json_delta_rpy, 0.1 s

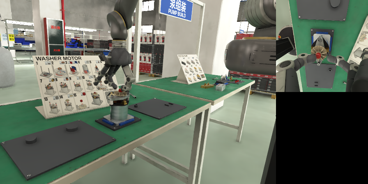R 561 -5 141, -2 1 -100, 95 -32 -2, 30, tips 0 -29 157, 30 124 157, 0 25 160, -30 124 157. Base. Camera 184 688 328, 37 -90 -24, -92 -39 5

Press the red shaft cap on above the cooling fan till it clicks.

{"arm": {"position": {"x": 0.3, "y": 0.2, "z": 4.7}, "grip": 0.24}}
